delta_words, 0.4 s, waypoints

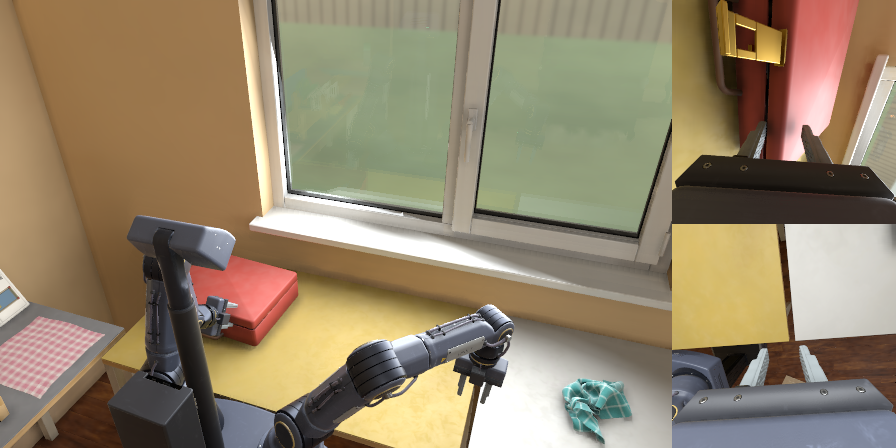R 294 1042 910, -9 100 4, 92 10 -39, 44. L -363 1141 1327, 33 60 72, 26 -80 55, 50. Base. Camera 1245, -2 52 85, 100 3 0

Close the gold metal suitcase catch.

R right 0 L left 4 up 3 near 8 tipnear 2 tipleft 1 close 1 B500500500
